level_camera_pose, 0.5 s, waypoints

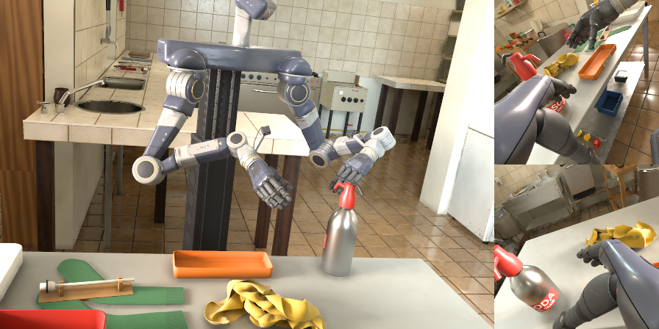R 178 490 1347, 84 53 -12, -15 0 -99, 96, tips 15 -12 123, 21 106 124, 4 106 125, -13 107 122, -28 104 102. L 366 510 1514, -37 93 -4, 51 24 82, 96, tips 15 12 123, 21 -106 124, 4 -106 125, -13 -107 122, -28 -104 102. Base. Camera 703, 3 29 96, 99 -11 0
R545622587584553488485500401096t500500500i500500500m500500500r500500500l500500500 L592628629463593496551524582096t500500500i500500500m500500500r500500500l500500500 B500500500

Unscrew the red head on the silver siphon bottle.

R549630582588548494493500400096 L591615621469595492555524580088t500491501i500509501m500509500r500509500l500506503
